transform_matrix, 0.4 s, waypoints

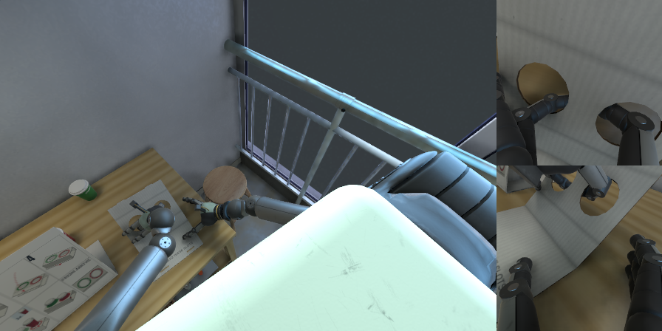R 505 -1 26, 52 73 -43, 85 -51 15, 126, tips 0 -76 145, 23 74 147, 0 74 147, -23 74 147. L 587 126 52, 60 28 -75, 42 -91 0, 7, tips 0 13 129, 23 -98 133, 0 -12 131, -23 -99 132. Base. Camera 111 -41 840, 48 -32 -82, -55 -83 0
right matrix: 0.112 0.845 0.522 0.505 0.446 -0.512 0.734 -0.001 0.888 0.151 -0.434 0.026; gripper: 0.126; thumb: 0.000 -0.076 0.145; index: 0.023 0.074 0.147; middle: 0.000 0.074 0.147; ring: -0.023 0.074 0.147
left matrix: 0.680 0.420 0.601 0.587 0.312 -0.908 0.282 0.126 0.664 -0.004 -0.748 0.052; gripper: 0.007; thumb: 0.000 0.013 0.129; index: 0.023 -0.098 0.133; middle: 0.000 -0.012 0.131; ring: -0.023 -0.099 0.132
base: 0.000 0.000 0.000

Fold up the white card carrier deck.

right matrix: 0.070 0.833 0.549 0.503 0.501 -0.505 0.703 -0.003 0.863 0.226 -0.452 0.011; thumb: 0.000 -0.072 0.147
left matrix: 0.442 0.408 0.799 0.567 0.289 -0.908 0.303 0.121 0.849 0.097 -0.520 0.074; gripper: 0.015; thumb: 0.000 0.017 0.129; index: 0.023 -0.103 0.129; middle: 0.000 -0.016 0.130; ring: -0.023 -0.103 0.129
